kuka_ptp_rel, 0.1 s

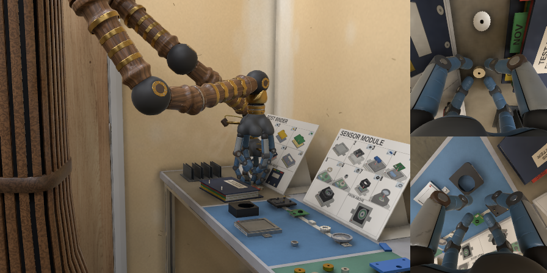R joints 24 29 -63 85 27 -98 17, 644 -49 159, -1 1 -100, 92 39 0, 40, tips 0 -30 179, 30 0 179, 0 29 178, -30 0 179. L joints -33 53 107 63 -60 -61 20, 678 304 18, 0 0 -100, -43 -90 0, 40, tips 0 30 179, 30 0 179, 0 -29 179, -29 0 178. Torso joints 682. Base. Camera 419 -1686 525, 3 99 -16, 100 -3 0

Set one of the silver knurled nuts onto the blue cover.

R: GRIP(40.0)
L: GRIP(35.8)
L: SET_thumb({thumb_x 0.0, thumb_y -3.0, thumb_z -0.1})
L: SET_index({index_x -3.5, index_y 0.3, index_z 0.6})
L: SET_middle({middle_x 0.2, middle_y 3.5, middle_z 0.2})
L: SET_ring({ring_x 3.1, ring_y 0.3, ring_z 0.9})
